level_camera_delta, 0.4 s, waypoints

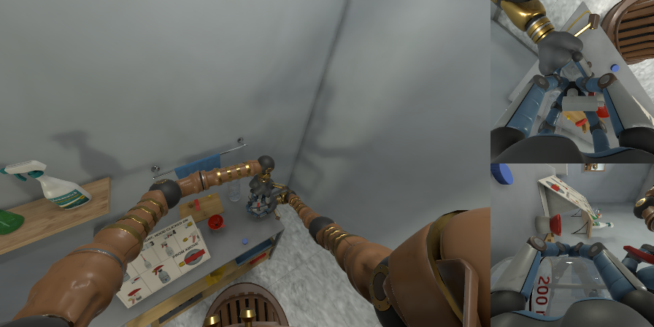R 18 905 468, -95 -2 -30, -20 -71 68, 4, tips 0 -18 174, 5 -4 173, -5 6 173, -20 1 171. L 84 817 489, -2 100 0, 47 1 -88, 27, tips 0 23 179, 22 0 179, 0 -23 179, -25 0 179. Base. Camera 1038, 0 74 68, 100 0 0

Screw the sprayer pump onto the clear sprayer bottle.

R500500501501500498496t500510495i482504488m505481487r511499495 L500502500500500500484t500480489i472500482m500529483r529499483 B500500500
